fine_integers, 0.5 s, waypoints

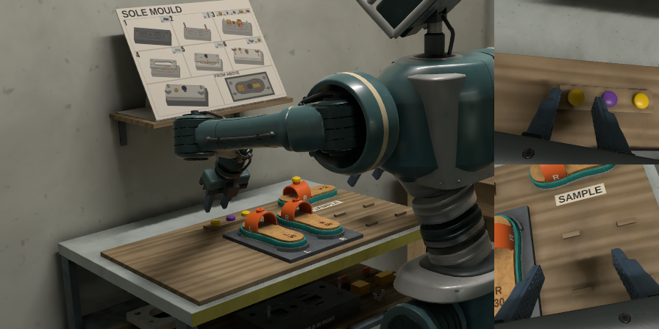R 401 -210 128, 57 0 -82, 0 -100 -1, 80. L 624 92 78, 57 -8 -82, -15 -99 0, 37. Base. Camera -908 1208 661, 76 -60 -25, -63 -77 -4
40085,-21011,12766,-29953,83,-9323,7969,62405,9179,7792,29500,-2177,9262,3744,0,0,0

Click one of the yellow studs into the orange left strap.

40123,-20978,12716,-29954,82,-9319,7969,63769,8569,4059,29531,-2093,9250,3744,-60,-11,-1
